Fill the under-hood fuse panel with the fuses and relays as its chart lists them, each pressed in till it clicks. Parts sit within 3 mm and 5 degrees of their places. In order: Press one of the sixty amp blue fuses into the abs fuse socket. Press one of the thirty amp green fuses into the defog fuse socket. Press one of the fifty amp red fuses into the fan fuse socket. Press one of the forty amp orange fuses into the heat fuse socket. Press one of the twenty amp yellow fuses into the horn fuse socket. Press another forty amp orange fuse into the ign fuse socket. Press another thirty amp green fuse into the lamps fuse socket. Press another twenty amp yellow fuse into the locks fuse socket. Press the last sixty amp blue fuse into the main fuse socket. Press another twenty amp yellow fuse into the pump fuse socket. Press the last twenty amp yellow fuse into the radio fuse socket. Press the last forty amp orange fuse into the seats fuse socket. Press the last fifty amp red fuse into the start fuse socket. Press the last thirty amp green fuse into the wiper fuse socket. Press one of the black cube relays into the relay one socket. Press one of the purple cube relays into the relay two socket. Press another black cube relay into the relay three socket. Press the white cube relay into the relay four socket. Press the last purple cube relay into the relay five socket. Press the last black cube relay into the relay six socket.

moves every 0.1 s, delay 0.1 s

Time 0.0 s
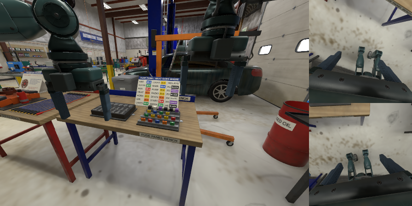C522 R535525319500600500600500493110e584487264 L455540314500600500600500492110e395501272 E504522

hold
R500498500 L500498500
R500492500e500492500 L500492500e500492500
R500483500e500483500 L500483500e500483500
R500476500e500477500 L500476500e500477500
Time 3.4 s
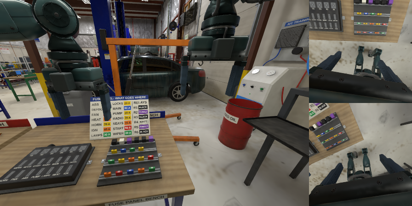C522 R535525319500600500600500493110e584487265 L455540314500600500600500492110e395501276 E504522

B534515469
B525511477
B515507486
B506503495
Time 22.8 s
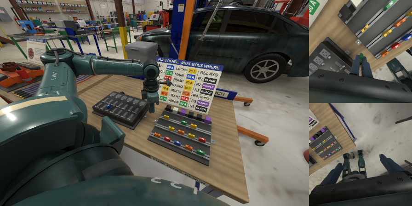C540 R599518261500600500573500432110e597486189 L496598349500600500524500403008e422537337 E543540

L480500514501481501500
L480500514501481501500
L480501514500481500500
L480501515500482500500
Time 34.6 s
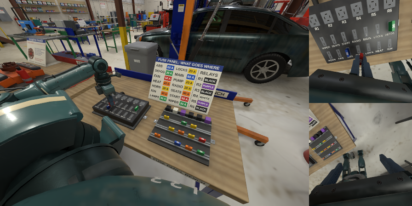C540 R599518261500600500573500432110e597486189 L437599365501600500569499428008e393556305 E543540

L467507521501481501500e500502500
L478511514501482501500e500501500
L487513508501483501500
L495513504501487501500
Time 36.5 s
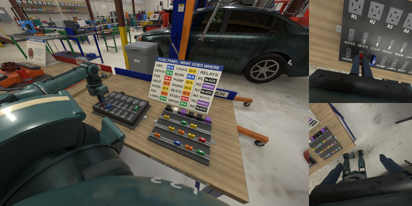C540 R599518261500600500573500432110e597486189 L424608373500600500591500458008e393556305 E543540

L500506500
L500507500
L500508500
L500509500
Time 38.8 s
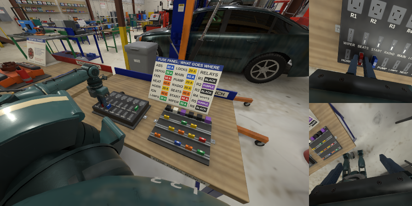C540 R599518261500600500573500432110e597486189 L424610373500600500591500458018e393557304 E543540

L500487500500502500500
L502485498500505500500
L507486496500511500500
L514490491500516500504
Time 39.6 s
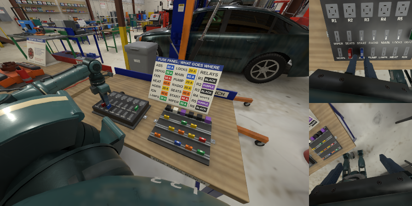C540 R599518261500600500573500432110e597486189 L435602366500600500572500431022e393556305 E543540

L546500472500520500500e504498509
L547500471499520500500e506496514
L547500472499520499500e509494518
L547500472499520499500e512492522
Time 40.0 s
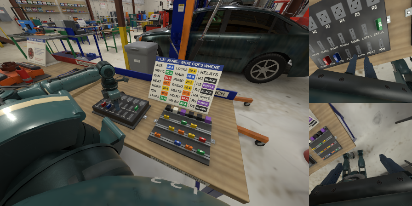C540 R599518261500600500573500432110e597486189 L455602354499600500549501413022e395554310 E543540

L547500472500520499500
L547500471500520499500
L547500471499520499500
L547500472499520500500
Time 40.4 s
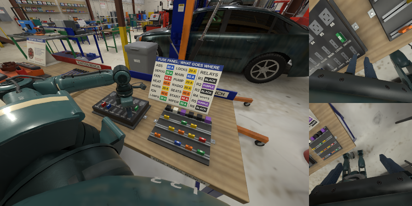C540 R599518261500600500573500432110e597486189 L474602342500600500521501402022e404548323 E543540

L547501472500520500500
L546502472500520499500
L543505474499521499500
L537508478499520499500e546484525
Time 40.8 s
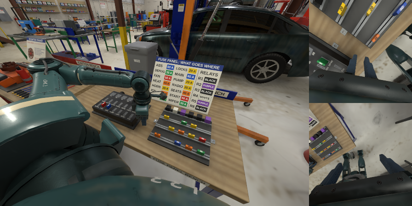C540 R599518261500600500573500432110e597486189 L494603330499600500491500400022e422539338 E543540

L529511484500520499500
L519513490500519499500
L509513495499515499500
L503512498500510500500
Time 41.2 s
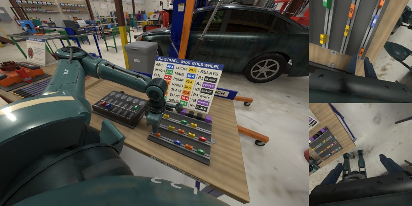C540 R599517261500600500573500432110e597486189 L504607323500600500464500407022e434536344 E543540

L501509500
L500506500500501500500
hold
hold
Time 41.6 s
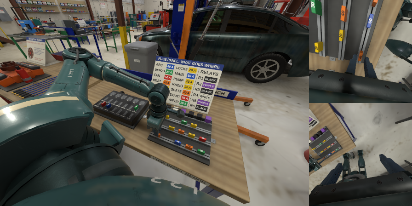C540 R599517261500600500573500432110e597486189 L504610323500600500458500409022e435536344 E543540

hold
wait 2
L500505500
L500511500500500500494
L500513500
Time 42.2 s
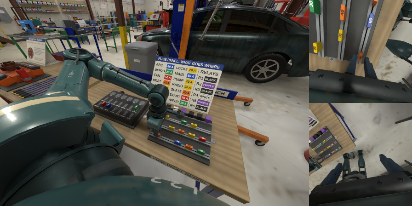C540 R599517261500600500573500432110e597486189 L504612323500600500458500409022e435537344 E543540

L500511501
L500507500
hold
L500500500
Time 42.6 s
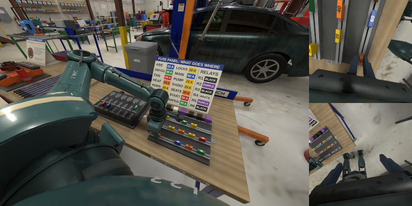C540 R599517261500600500573500432110e597486189 L505615323500600500458500409016e436538345 E543540

L500500500500500500484
hold
hold
hold
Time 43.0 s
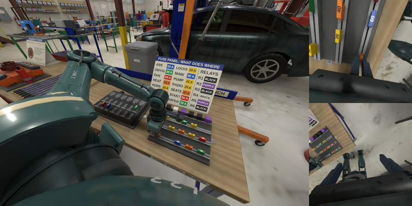C540 R599517261500600500573500432110e597486189 L505615323500600500458500409008e436538345 E543540

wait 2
L500496500
L500491500
L500484501500499500500
L500479501500497500500
L497475502500491500500
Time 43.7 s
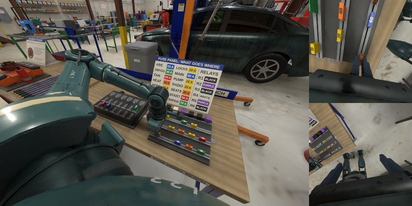C540 R599517261500600500573500432110e597486189 L504611323500600500459500409008e434537344 E543540

L494473504500486500500
L489475508500483500500e483493491
L485478512500481500500e477498489
L480486515500481500500e473504486
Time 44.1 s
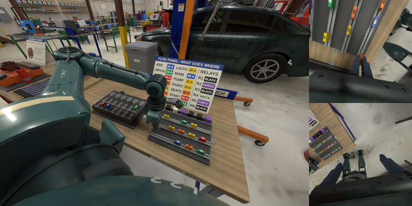C540 R599517261500600500573500432110e597486189 L501600326500600500479500402008e427535340 E543540

L477493517500481501500
L476497517500481501500
L476499517500481500500
L475500518500482500500
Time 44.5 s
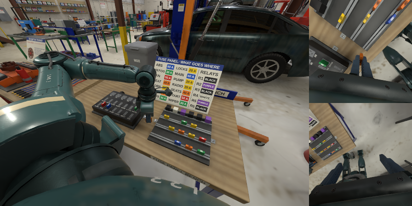C540 R599517261500600500573500432110e597486189 L492597332500600500507500400008e415540333 E543540

L475500518500481500500
L476500518501481501500
L476500518501481501500
L475501518500481501500
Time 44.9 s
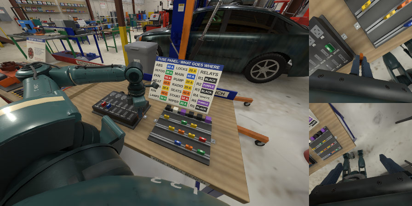C540 R599517261500600500573500432110e597486189 L481597340500600500534500406008e407546326 E543540

L475500518500481500500
L476500518500481500500
L476500517500481500500
L476501517500482501500
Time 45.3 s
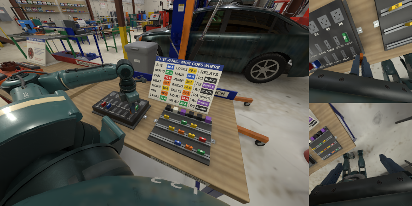C540 R599517261500600500573500432110e597486189 L471597348500600500559499419008e401550319 E543540

L477501516501481501500
L480504515501481500500
L484507512500481500500
L489510508500482500500
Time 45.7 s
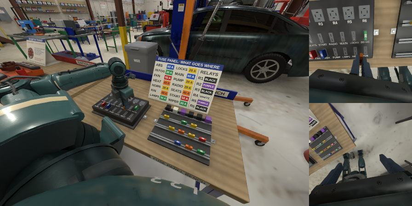C540 R599517261500600500573500432110e597486189 L462598354500600500579500438008e398552315 E543540

L494513504500483500500
L498514501500488500500
L499513500500493500500
L500509500501497500500e500502499
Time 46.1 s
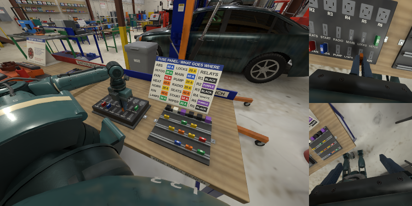C540 R599517261500600500573500432110e597486189 L460604356500600500590500456008e397552314 E543540

L500506500e500503499
L500503500500500500500e501503500
L500501500
hold
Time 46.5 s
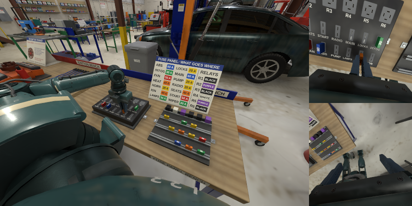C540 R599518261500600500573500432110e597486189 L460607356500600500591500458008e398553314 E543540

hold
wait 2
L500501500
hold
L500503500
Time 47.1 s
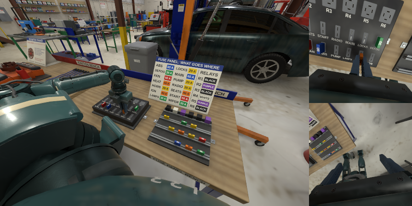C540 R599518261500600500573500432110e597486189 L460607356500600500591500458008e398553314 E543540

L500504500
L500505500
L500505500
L500506500
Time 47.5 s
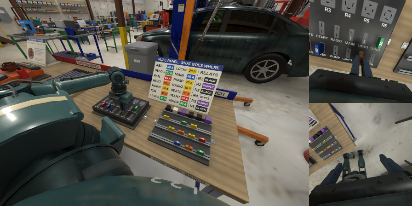C540 R599518261500600500573500432110e597486189 L460608356500600500591500458008e398553314 E543540

L500507500
L500507500
L500508500
L500509500
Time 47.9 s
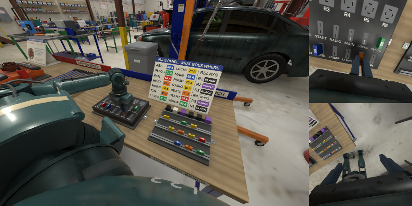C540 R599518261500600500573500432110e597486189 L460610356500600500591500458008e398553314 E543540

L500510500
L500506500
L500503500
L500501500
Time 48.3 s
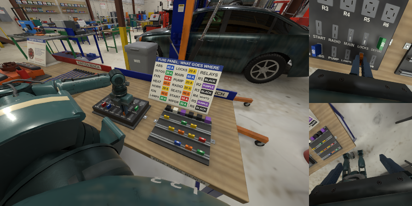C540 R599518261500600500573500432110e597486189 L460611356500600500591500458008e398553314 E543540

L500499500
hold
hold
L500499500500500500510
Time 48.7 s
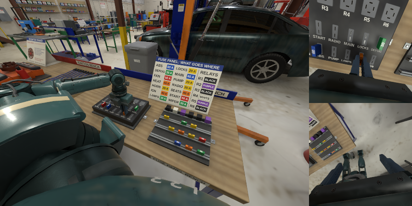C540 R599518261500600500573500432110e597486189 L460611356500600500591500458008e398553314 E543540

hold
hold
hold
L500499500
L500496500
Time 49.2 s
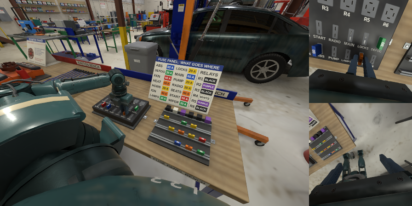C540 R599518261500600500573500432110e597486189 L460610356500600500591500458018e397553314 E543540

L500493500
L500489500500501500500
L501486500500504500500
L504486500500509500500
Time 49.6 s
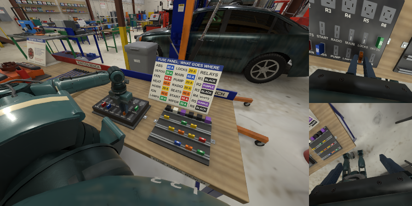C540 R599518261500600500573500432110e597486189 L460606356500600500590500456018e397553314 E543540

L508488499500515500504
L515492499500518500500
L522497499500520501500
L528500498500520501500
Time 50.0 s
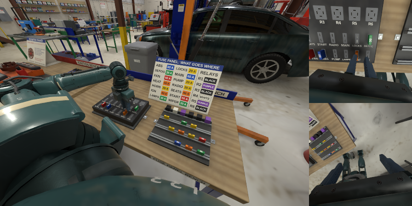C540 R599518261500600500573500432110e597486189 L466602356500600500576500435022e400550318 E543540

L532501498500521500500
L534500498500521499500
L534500498499520499500
L534500498500520500500
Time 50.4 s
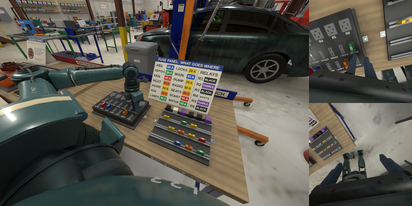C540 R599518261500600500573500432110e597486189 L479602355500600500553500415022e409545328 E543540

L534500499500520500500
L534500499500520500500
L534500498500520500500e529485519
L534500498500520499500
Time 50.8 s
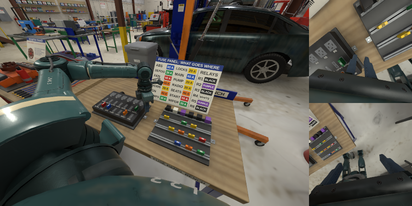C540 R599518261500600500573500432110e597486189 L494602354499600500526500404022e421539337 E543540

L533499499500520499500
L533500498500520500500
L533501498500520500500
L532504498500520500500
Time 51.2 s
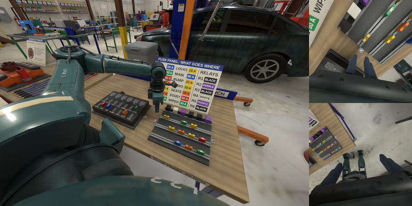C540 R599518261500600500573500432110e597486189 L508602353500600500497500400022e435534344 E543540

L529508498500520499500
L522511499500520499500
L515513499500520500500
L508513500500516500500
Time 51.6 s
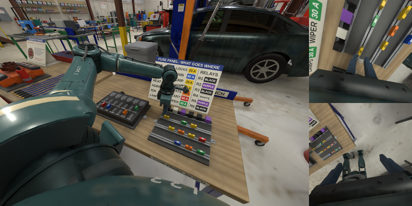C540 R599518261500600500573500432110e597486189 L518606352500600500468500405022e445534347 E543540

L503513500500511500500
L500510500500506499500
L500507500
hold
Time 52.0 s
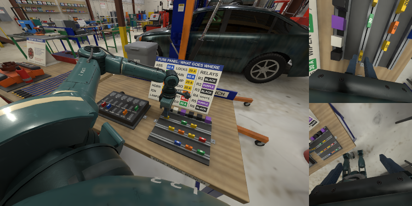C540 R599518261500600500573500432110e597486189 L518611352500600500458500409022e446536347 E543540

hold
hold
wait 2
L500505499e502497500
L500511499500500500494
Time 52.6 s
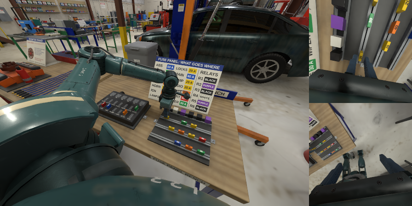C540 R599518261500600500573500432110e597486189 L518612352501600500458500409022e446536347 E543540

L500513500
L500511500
L500507500
hold
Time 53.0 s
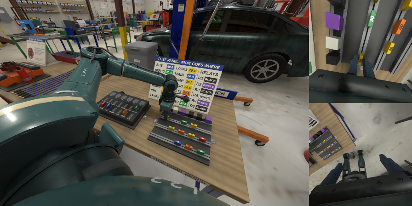C540 R599517261500600500573500432110e597486189 L519616352500600500458500409016e447537348 E543540

hold
L500500500500500500484
hold
hold
hold
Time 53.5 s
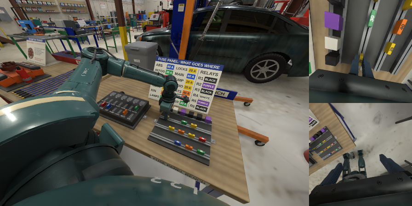C540 R599517261500600500573500432110e597486189 L519616352500600500458500409008e447537348 E543540

hold
hold
L500496500
L500491500
L500484500500499500500
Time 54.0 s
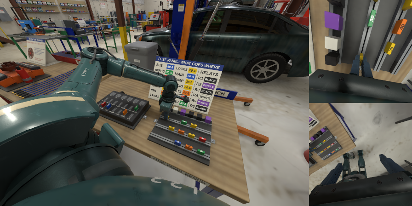C540 R599517261500600500573500432110e597486189 L519615352500600500458500409008e447536347 E543540

L499479500500497501500
L494475502500491500500
L487473504500486500500
L474475506500483500500
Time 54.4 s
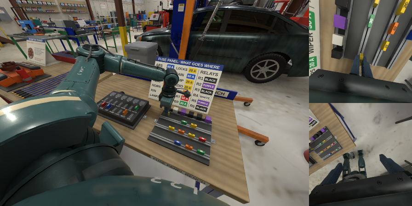C540 R599517261500600500573500432110e597486189 L517606353500600500466500406008e442534346 E543540

L463479508500481500500
L453487511500481500500
L447493513500481501500
L444497513499481501500
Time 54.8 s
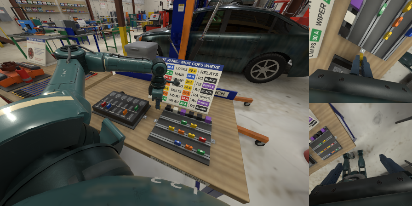C540 R599517261500600500573500432110e597486189 L500598357501600500493501400008e424537339 E543540

L444499513500481501500
L444500514500481501500
L444500513500481501500
L443500513500481501500
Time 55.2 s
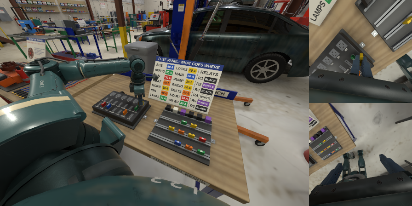C540 R599517261500600500573500432110e597486189 L477598363500600500521500402008e408545327 E543540

L444500513500481500500
L443500514500481500500e479520471
L443500514500481501500
L444501513500482501500
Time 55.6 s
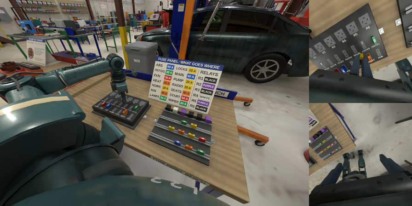C540 R599518261500600500573500432110e597486189 L453598368501600500547499412008e398553315 E543540

L444501513500481501500
L444500513501481501500e492511483
L447500513501481501500
L454503511500481501500
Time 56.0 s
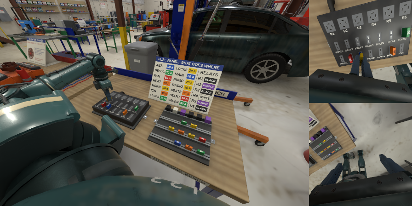C540 R599518261500600500573500432110e597486189 L429598374501600500569500428008e395557308 E543540

L463507509500482501500
L475511507501482501500
L486513504501483501500
L494513501500487500500
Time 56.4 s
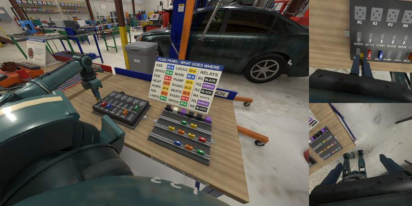C540 R599518261500600500573500432110e597486189 L416602377500600500586500449008e394557306 E543540

L498512500500493500500e500505498
L500510500500497500500
L501506501
L501503500
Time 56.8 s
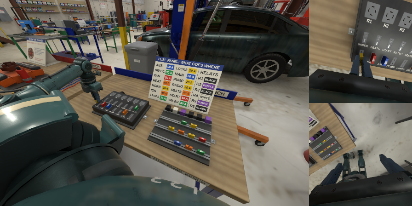C540 R599518261500600500573500432110e597486189 L415606377500600500591500458008e394558306 E543540

hold
L500500500
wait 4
L500501500
L500503500
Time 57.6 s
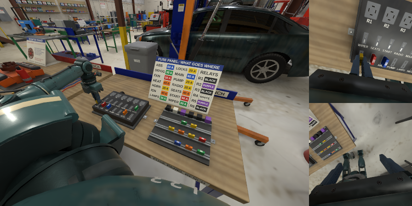C540 R599518261500600500573500432110e597486189 L415607378500600500591500458008e394558306 E543540

L500505500
L500505500
L500505500
L500506500
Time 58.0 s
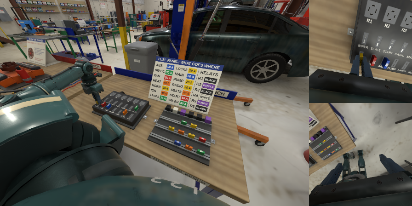C540 R599518261500600500573500432110e597486189 L415608378500600500591500458008e394558306 E543540

L500507500
L499508500
L499508500
L499509500
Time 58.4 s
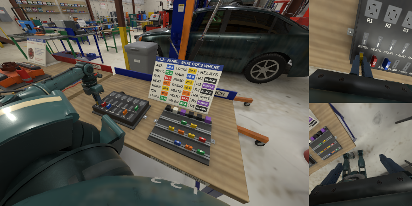C540 R599518261500600500573500432110e597486189 L415609378500600500591500458008e394558306 E543540

L500510500
L500508500
L500502500
L499500500
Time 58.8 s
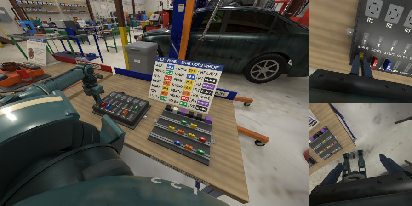C540 R599518261500600500573500432110e597486189 L415611378500600500591500458008e394558306 E543540

L500498500
hold
L500498500
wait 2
L500500500
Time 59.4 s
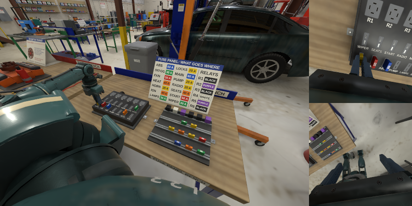C540 R599518261500600500573500432110e597486189 L415610378500600500591500458008e394558305 E543540

hold
hold
hold
L500500500500500500510
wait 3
